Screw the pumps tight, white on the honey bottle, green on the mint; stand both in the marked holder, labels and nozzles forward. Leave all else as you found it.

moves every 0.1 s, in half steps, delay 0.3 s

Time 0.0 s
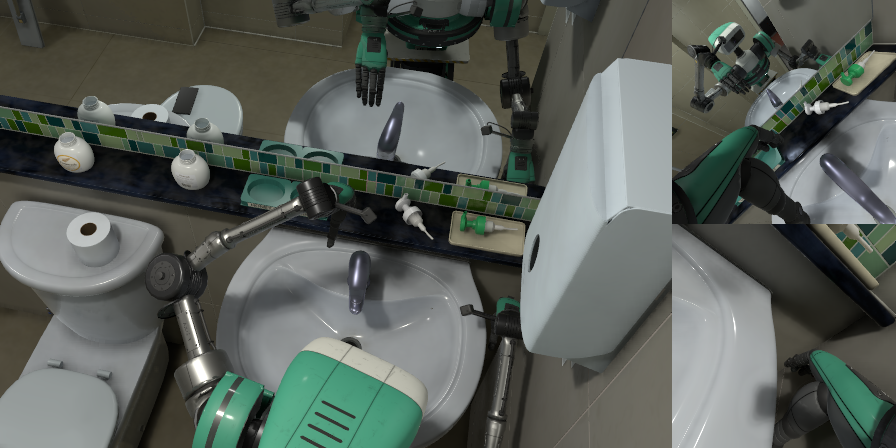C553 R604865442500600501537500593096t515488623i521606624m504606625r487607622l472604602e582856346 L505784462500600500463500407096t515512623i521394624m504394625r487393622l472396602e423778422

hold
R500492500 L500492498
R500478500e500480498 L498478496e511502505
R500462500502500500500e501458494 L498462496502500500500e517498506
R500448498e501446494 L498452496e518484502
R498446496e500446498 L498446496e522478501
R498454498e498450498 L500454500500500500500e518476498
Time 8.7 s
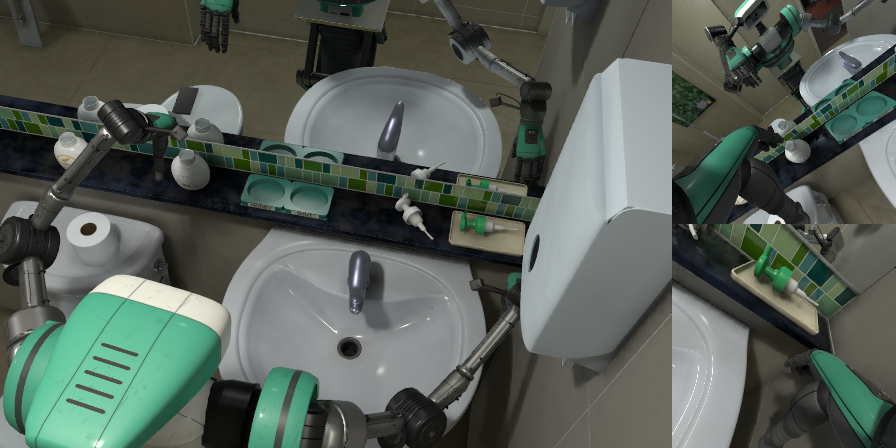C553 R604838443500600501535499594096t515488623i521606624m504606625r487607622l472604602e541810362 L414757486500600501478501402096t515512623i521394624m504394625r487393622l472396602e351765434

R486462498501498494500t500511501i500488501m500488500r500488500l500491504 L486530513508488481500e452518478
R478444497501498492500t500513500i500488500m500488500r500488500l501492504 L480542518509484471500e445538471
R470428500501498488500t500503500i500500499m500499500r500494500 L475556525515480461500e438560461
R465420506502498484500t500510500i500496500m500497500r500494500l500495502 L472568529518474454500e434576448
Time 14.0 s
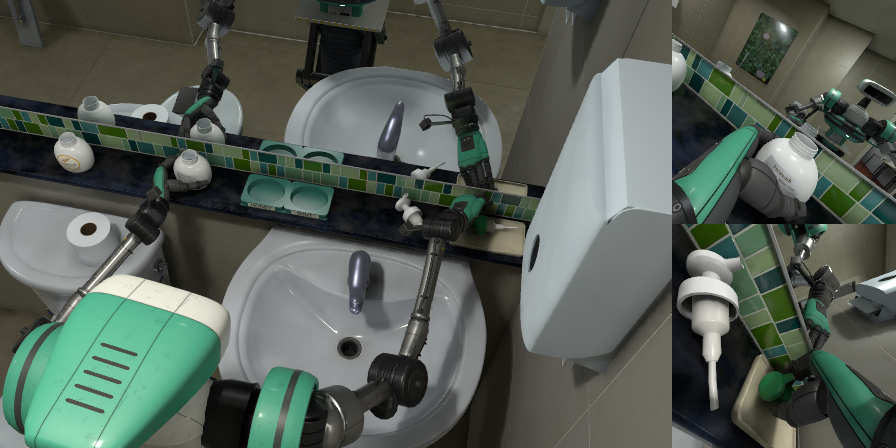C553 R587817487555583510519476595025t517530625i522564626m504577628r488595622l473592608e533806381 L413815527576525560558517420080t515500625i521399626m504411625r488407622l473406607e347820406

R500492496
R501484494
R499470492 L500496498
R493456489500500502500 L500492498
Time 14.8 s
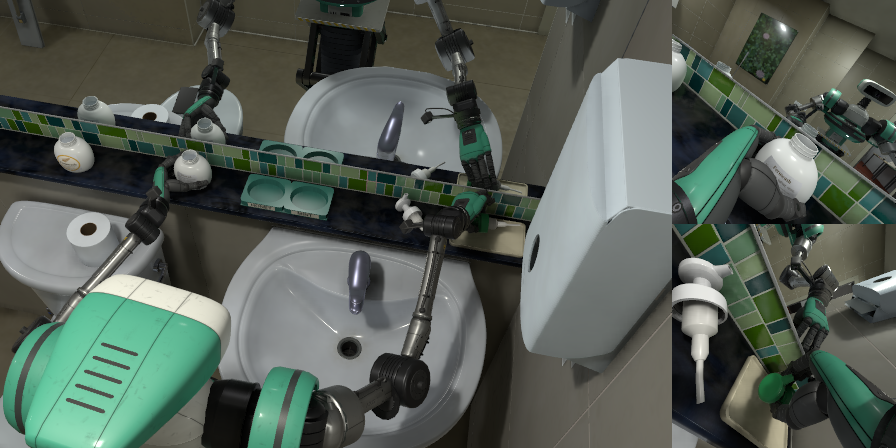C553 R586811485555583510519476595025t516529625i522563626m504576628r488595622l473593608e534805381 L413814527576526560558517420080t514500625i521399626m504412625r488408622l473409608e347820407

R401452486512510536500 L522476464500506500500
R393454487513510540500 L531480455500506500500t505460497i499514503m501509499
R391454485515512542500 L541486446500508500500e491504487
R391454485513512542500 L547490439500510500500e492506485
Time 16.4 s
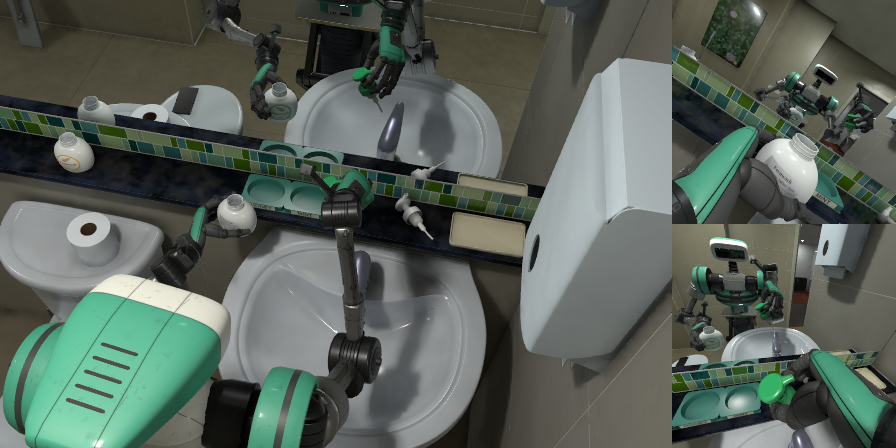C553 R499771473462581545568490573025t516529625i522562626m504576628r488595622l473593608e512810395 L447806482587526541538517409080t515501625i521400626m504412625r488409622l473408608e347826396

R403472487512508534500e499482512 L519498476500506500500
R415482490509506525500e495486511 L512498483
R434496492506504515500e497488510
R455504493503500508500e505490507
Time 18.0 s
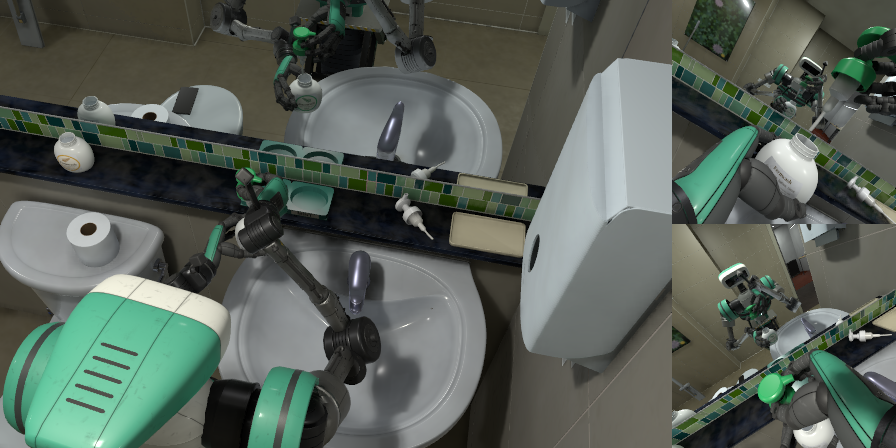C553 R457761468439550561575512566025t516529625i522562626m504576628r488595622l473594607e511805399 L457805469590526535531517406080t515501625i521399626m504412625r488409622l473408608e350829394

R500548500
R500538498
R498528498
R498514500
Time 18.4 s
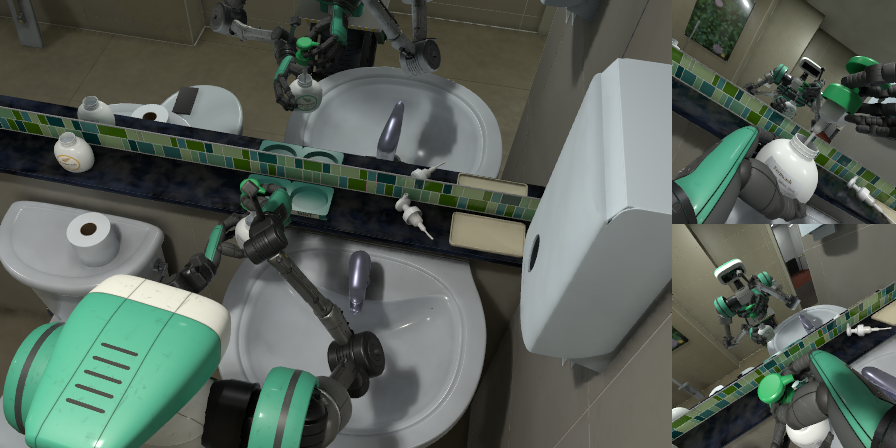C553 R458770468438550561575512565025t516529625i522562626m504576628r488595622l473594607e513811394 L457805469590526535531517406080t515501625i521399626m504412625r488409622l473408608e350829394

R500504500
Re508496499
hold
hold
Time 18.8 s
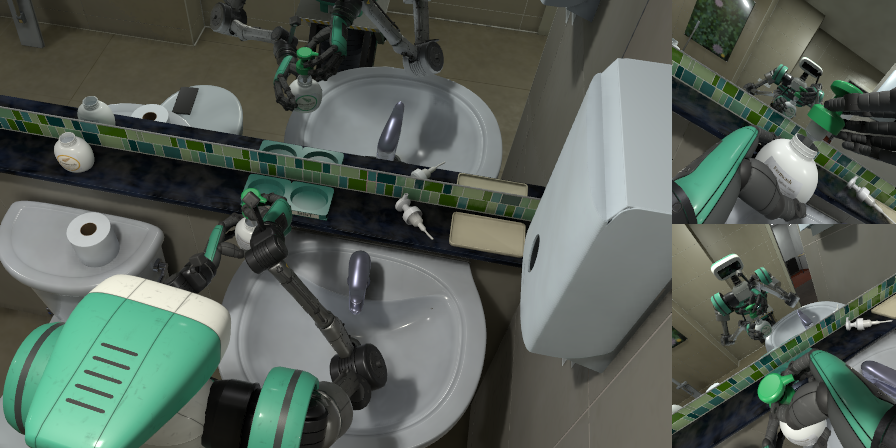C553 R458777468438550561575512565025t516529625i522562626m504576628r488595622l473594607e514815389 L457805469590526535531517406080t515501625i521399626m504412625r488409622l473408608e350829394

hold
hold
R500502498502500498500
R498506498 Lt503460497i499513503
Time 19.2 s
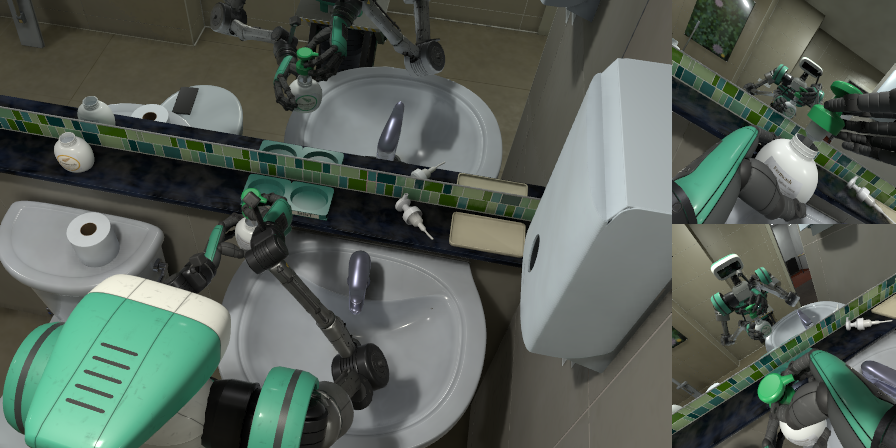C553 R458777468438550561575512566025t516529625i522562626m504576628r488595622l473594607e515814389 L457805469590526535531517406080t515501625i521399626m504412625r488409622l473408608e350829394

R498510498502500498500
R498512500
R498512500
R498512500 Lt502461496i500518503
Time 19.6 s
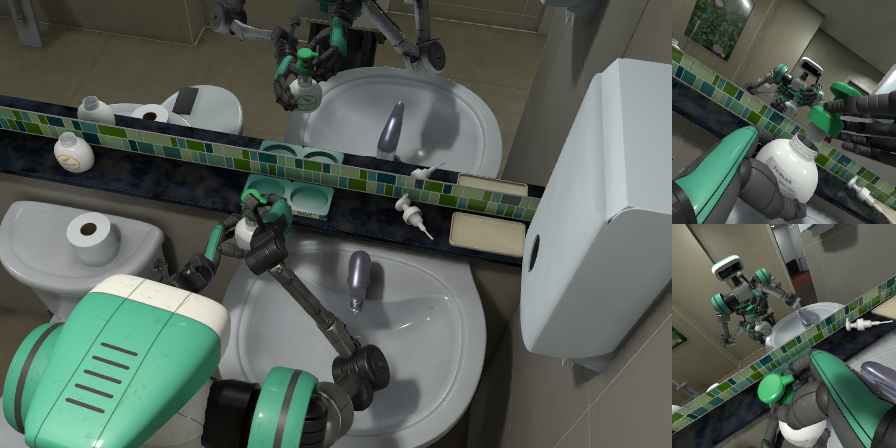C553 R458777468439550561575511566025t516529625i522562626m504576628r488595622l473594607e515815389 L457805469590526535531517406080t515501625i521399626m504412625r488409622l473408608e350829394

R500510498
R500506498
hold
hold
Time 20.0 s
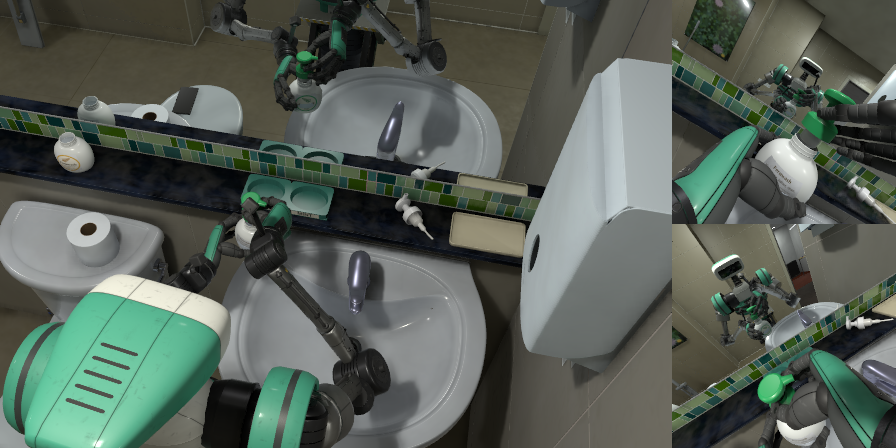C553 R458780468439550562575510566025t516529625i522562626m504576628r488595622l473594607e516816387 L457805469590526535531517406079t515500625i520400626m504411625r488409622l473408608e350829394

hold
R500512498
R498522496
R500518500
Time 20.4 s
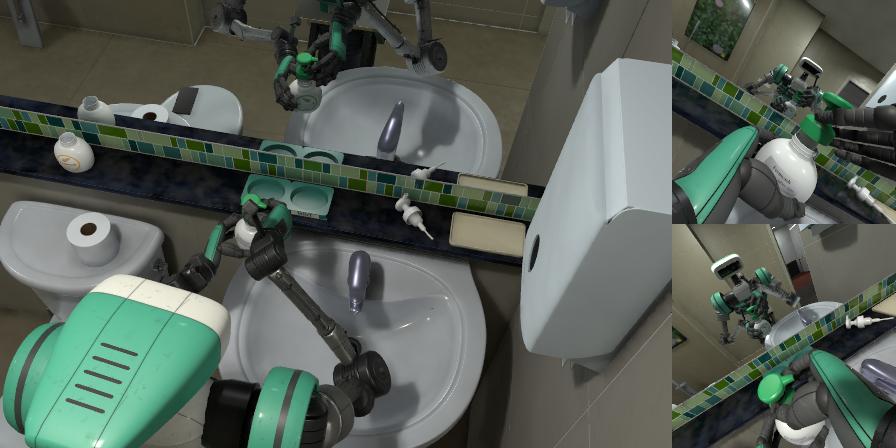C553 R458781468439550562575510566025t516529625i522562626m504576628r488595622l473594607e516817386 L457805469590526535531517406078t514500625i521403627m504411625r488409622l473408608e350829394

R501508506
R496504504
R490502499
R493502493
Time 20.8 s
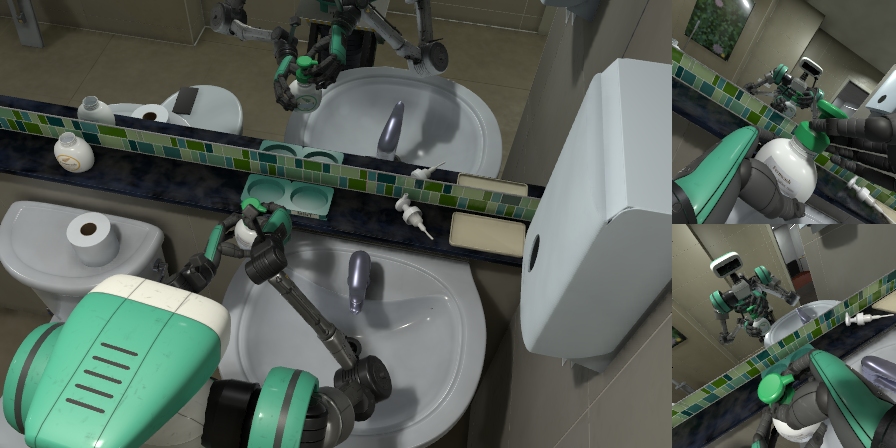C553 R458784468439550562575510566025t516529625i522562626m504576628r488595622l473594607e516818384 L457805469590526535531517406078t514500625i521403627m504411625r488409622l473408608e350829394

R499502490
R505502493
R508502499
R504502502
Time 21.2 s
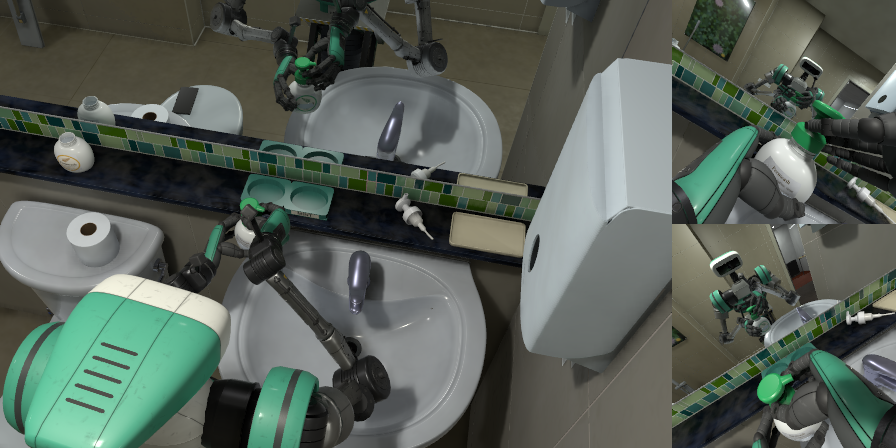C553 R457785468439550562575510566025t516529625i522562626m504576628r488595622l473594607e516819384 L457805469590526535531517406078t513500625i520402626m504411625r488409622l473408608e350829394

R498502504
hold
hold
R500500500
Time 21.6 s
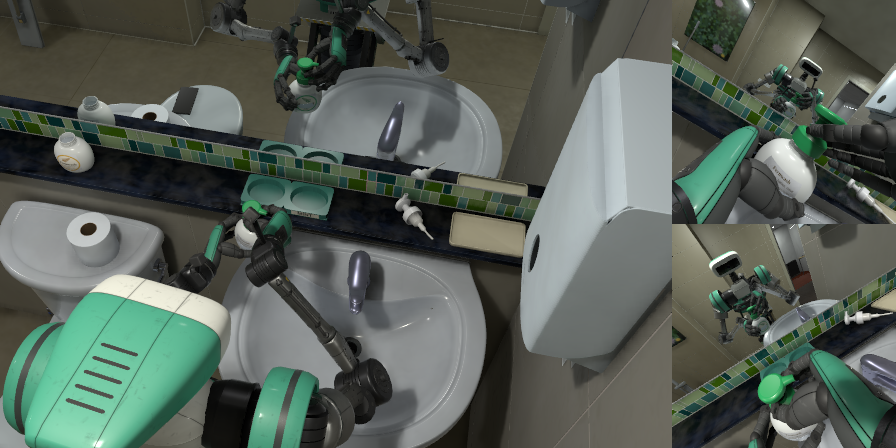C553 R458786467439550562575510566025t515529625i522562626m504576628r488595622l473594607e517819383 L457805469590526535531517406078t513499625i521402626m504411625r488409622l473408608e350829394

hold
Rt499503500i500495499m500494499
Rt500501500i500498500m500498500l500501500
Rt500500499i500501500m500501500
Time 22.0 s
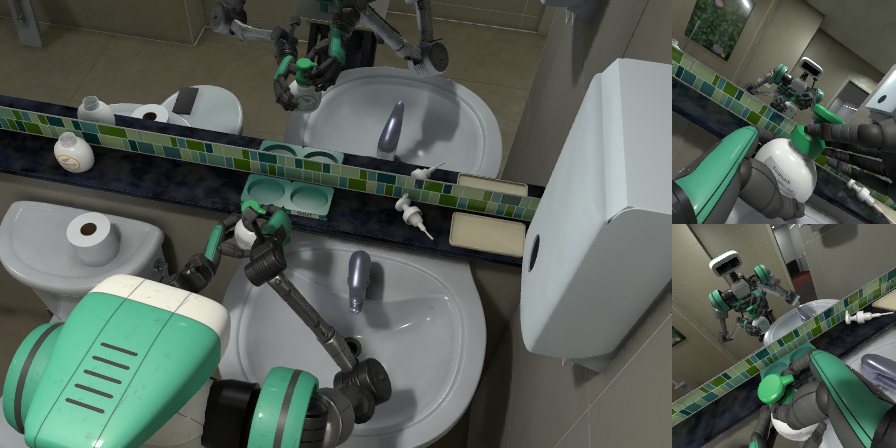C553 R457786468439550562575510566025t515529625i522562626m504576628r488595622l473594607e516819383 L457805469590526535531517406078t513499625i521402626m504411625r488409622l473408608e350829394

R498498500t500500499i500502500m500502500r500502500
Rt500499500i500503500m500503500r500503500l500502499
R500498500t500498500i500503499m500503499r500504500l500503499
Rt500495500i500507499m500504499r500506500l500505498
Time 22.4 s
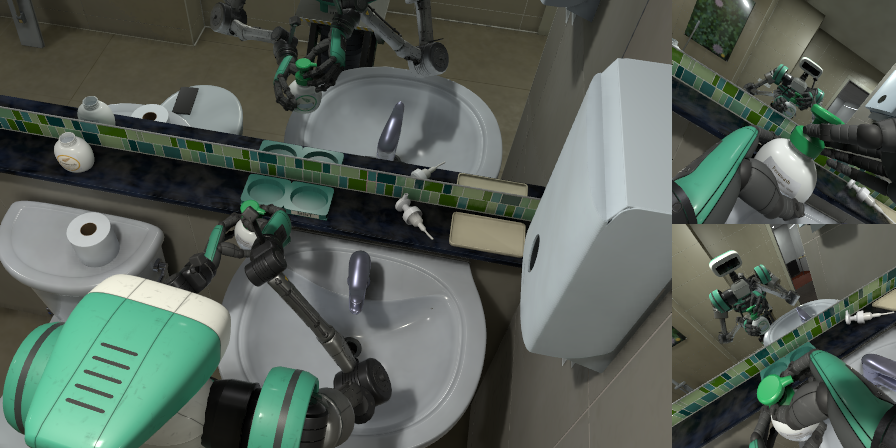C553 R457786468439550562575510566027t515527625i522562626m504576629r488595622l473595607e516819383 L457805469590526535531517406078t513499625i521402626m504411625r488409622l473408608e350829394

Rt500490500i500514499m500506498r500509500l500507496
Rt500485500i499517500m500509498r500507500l500506497
Rt500484500i499517500m500510498
R500498500498498498500m500505499
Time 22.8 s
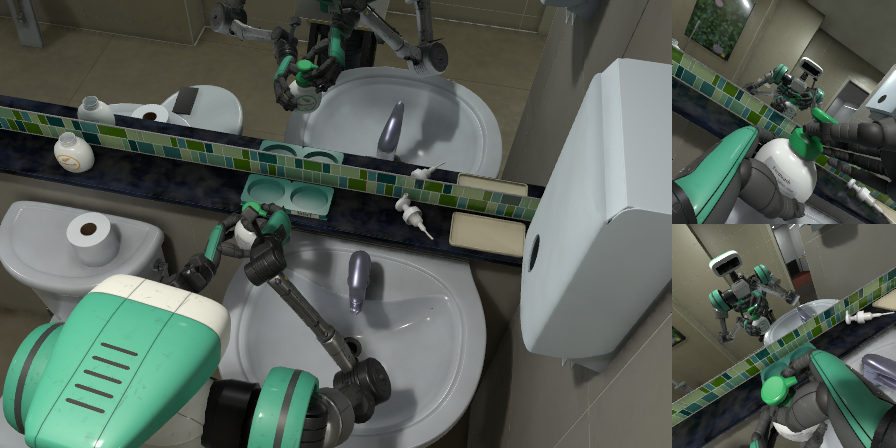C553 R457786468439550562575510566034t515525625i522566626m504580628r487600622l472598606e516819383 L457805469590526535531517406078t513499625i521402626m504411625r488409622l473408608e350829394

R500498502491488489500i500505500m500500499
R500496504482474478500i500501500m500497500 L500498500500502500500
R499496508476452465500e526448535 L500498500500504500500
R497496510475432457500e529434542 L500498500498506500500
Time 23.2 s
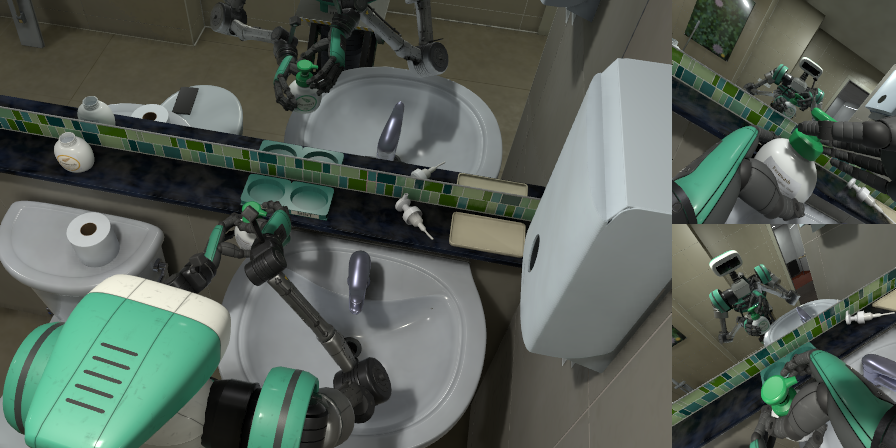C553 R457786468439550561574510566066t515508625i521587626m504590626r487607622l472604602e516819383 L457805469590526535531517406078t513499625i521402626m504411625r488409622l473408608e350829394

R495496509479422453500 L500498500
R495496507485418452500l500499501 L498500500500504500500
R493494505496416451500l500498501 L498498500500506500500
R492496503503414454500r500498500l500497502 L498498500500506500500
